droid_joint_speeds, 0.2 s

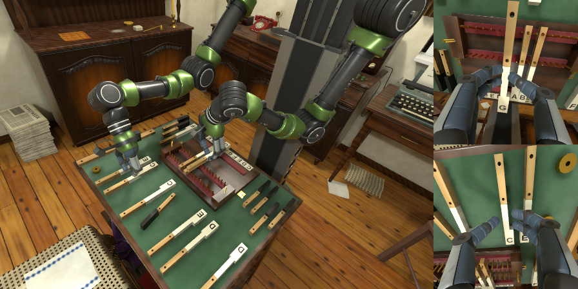R joints -2 35 65 40 -95 98, 670 -128 832, 0 1 -100, -1 -100 -1, 20, tips 0 -19 145, 12 18 146, -12 18 146. L joints -23 9 113 33 -103 125, 458 10 875, 1 9 -100, -1 -100 -9, 6, tips 0 11 144, 12 -11 146, -12 -12 146. Torso joints 582. Base. Camera 869 364 1397, -58 -47 -66, -70 71 11

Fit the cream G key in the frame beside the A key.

[0.00, 0.01, -0.02, 0.00, 0.00, 0.00, 0.84, 0.000, 0.000, 0.000, 0.000, 0.000, 0.000, 0.000, 0.000, 0.000, -0.05, -0.10, 0.02, -0.02, 0.08, 0.00, 1.00, 0.000, 0.000, 0.000, 0.000, 0.000, 0.000, 0.000, 0.000, 0.000, 0.000, 0.000, 0.000, 0.00]
